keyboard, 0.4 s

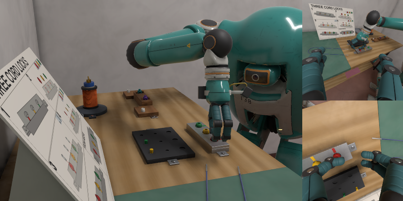R 157 301 660, 0 97 -24, -1 -24 -97, 35, tips 0 -26 127, 12 26 130, -12 26 131. L 384 121 550, -91 33 26, 24 -8 97, 126, tips 0 75 145, 12 -74 147, -12 -74 147. Base. Camera 338, 0 29 96, 100 2 0

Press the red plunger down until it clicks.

R> r3 s1 z3 thumb 0 -1 1
